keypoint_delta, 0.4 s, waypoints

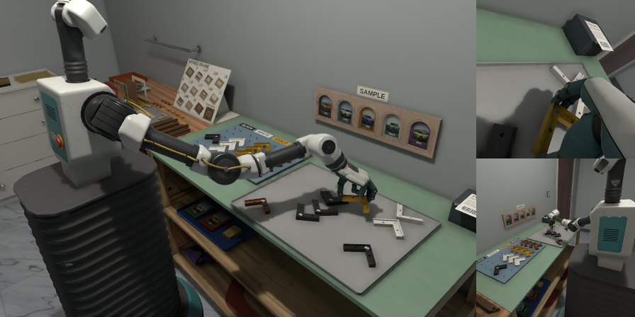R 338 696 982, 3 100 0, 99 -3 -16, 69, tips 15 5 125, 24 89 125, 7 89 125, -10 41 57, -21 41 52. Base. Camera 754, -3 47 88, 100 6 0

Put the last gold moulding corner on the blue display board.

R501496500513500498484501503t502537494i499480499m499481497r500502498l500500500 B500500500
